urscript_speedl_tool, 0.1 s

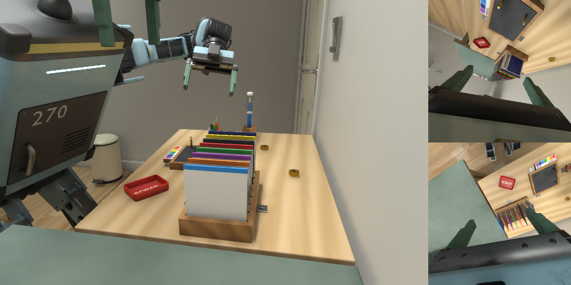R -135 -3 523, 0 100 0, 40 0 91, 110. L -16 122 787, -12 66 -74, 99 16 -2, 110. Base. Camera 320, -1 33 94, 100 2 0

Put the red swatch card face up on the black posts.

speedl(in_tool([0.000, 0.000, 0.000, 0.00, 0.00, 0.00]), a=5) # right
rq_move(0) # right
speedl(in_tool([-0.026, -0.032, 0.036, 0.05, 0.09, 0.35]), a=5) # left
rq_move(0) # left
set_base([0.000, 0.000, 0.00])
